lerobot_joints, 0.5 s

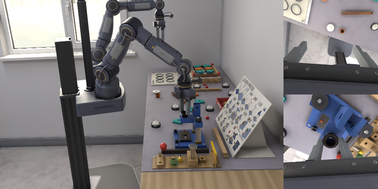R joints 44 28 5 86 -21 55 -50, 397 -532 170, 0 0 -100, 35 -94 0, 36. L joints -12 23 0 71 -20 91 12, 497 218 411, 0 0 -100, 0 -100 0, 110. Torso joints 579. Base. Camera -96 -1842 772, 20 92 -34, 97 -23 -5
{"right_j1.pos": 43.9, "right_j2.pos": 27.6, "right_j3.pos": 4.6, "right_j4.pos": 86.3, "right_j5.pos": -21.3, "right_j6.pos": 54.9, "right_j7.pos": -49.9, "right_grip.pos": 33, "left_j1.pos": -11.7, "left_j2.pos": 22.9, "left_j3.pos": -0.3, "left_j4.pos": 70.5, "left_j5.pos": -19.5, "left_j6.pos": 90.6, "left_j7.pos": 11.9, "left_grip.pos": 100, "t1.pos": 579.0, "forward.pos": 0.0, "left.pos": 0.0, "turn_left.pos": 0.0}

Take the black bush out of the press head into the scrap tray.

{"right_j1.pos": 40.2, "right_j2.pos": 27.2, "right_j3.pos": -0.3, "right_j4.pos": 86.5, "right_j5.pos": -18.9, "right_j6.pos": 54.2, "right_j7.pos": -29.5, "right_grip.pos": 0, "left_j1.pos": -11.7, "left_j2.pos": 22.9, "left_j3.pos": -0.3, "left_j4.pos": 70.5, "left_j5.pos": -19.5, "left_j6.pos": 90.7, "left_j7.pos": 11.9, "left_grip.pos": 100, "t1.pos": 579.0, "forward.pos": 0.0, "left.pos": 0.0, "turn_left.pos": 0.0}
